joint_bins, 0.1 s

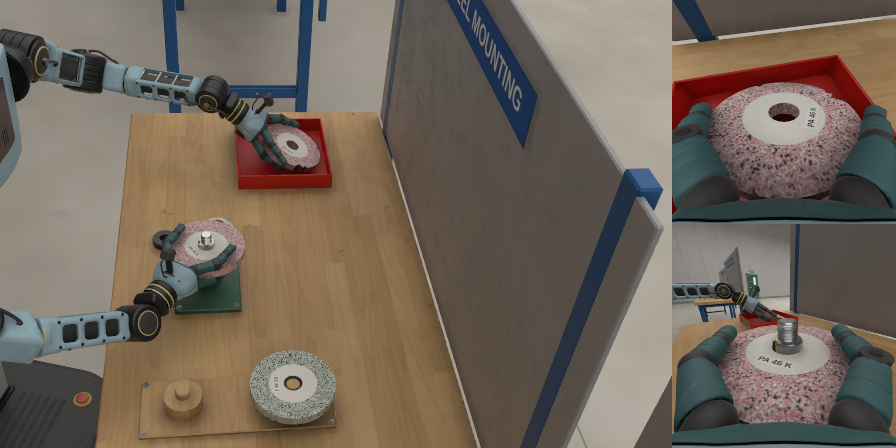R joints 67 39 -102 86 -144 -37 -58, 525 27 110, 27 96 7, 96 -27 0, 98, tips 19 -57 131, 19 57 131, -19 57 131, -19 -57 131. L joints -3 55 2 92 -131 35 -83, 581 495 39, 83 5 -56, 7 -100 0, 112, tips 19 86 120, 19 -79 124, -19 -58 131, -19 58 131. Torso joints 707. Base. Camera 917 -1114 1199, -9 76 -65, 98 19 8

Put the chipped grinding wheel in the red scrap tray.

129 131 127 132 128 133 128 224 128 128 128 128 128 128 128 128 128 128 128 128 132 134 125 130 134 143 130 255 128 128 128 128 126 127 128 128 128 128 128 128 128 128 128 128
